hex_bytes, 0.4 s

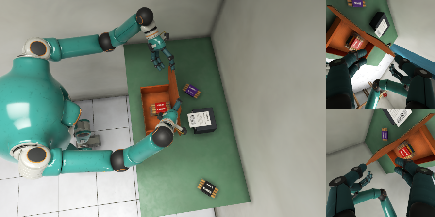R 94 994 367, 23 68 70, -45 71 -55, 64, tips 0 -41 145, 12 40 146, -12 40 146. L 66 996 568, 42 69 -59, 58 -71 -40, 64, tips 0 41 145, 12 -40 147, -12 -40 147. Base. Camera 2116, 5 94 35, 100 -5 0

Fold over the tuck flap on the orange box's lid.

8D88009C98008008007E58008008008008008008008008008A08259E28008008007D7800800800800800800800800800800800800
